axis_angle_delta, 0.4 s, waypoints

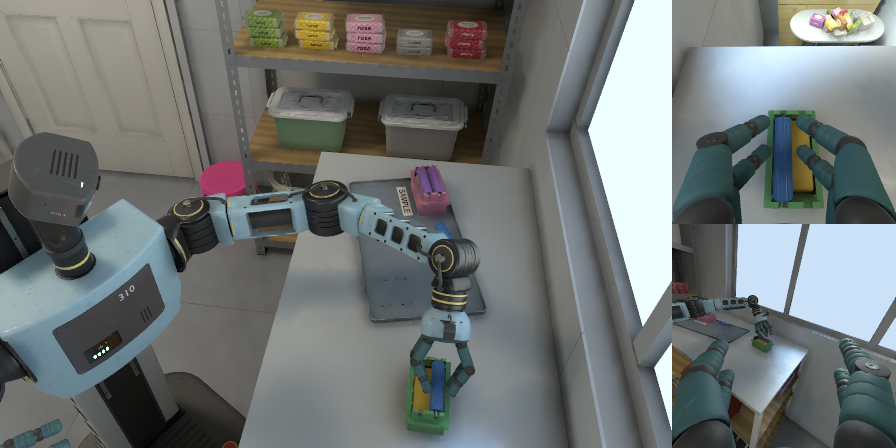R 413 -228 325, 51 86 -7, 84 -49 22, 112, tips 19 -66 131, 19 66 131, -19 66 131, -19 -66 131. L 637 289 97, 31 -55 -77, -87 -49 0, 26, tips 19 20 131, 19 -22 131, -19 -22 131, -19 22 131. Base. Camera 833 -207 987, -46 54 -70, 77 64 -1

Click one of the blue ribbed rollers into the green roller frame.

right position: 0.0 0.0 0.0; rotation: -0.38 0.92 0.08 0.1
left position: 0.1 -0.1 0.5; rotation: -0.32 0.25 0.91 0.1; gripper: 0.6; thumb: 0.0 -1.0 0.0; index: 0.0 1.2 0.0; middle: 0.0 1.2 0.0; ring: 0.0 -1.2 0.0
base: 0.0 0.0 0.0
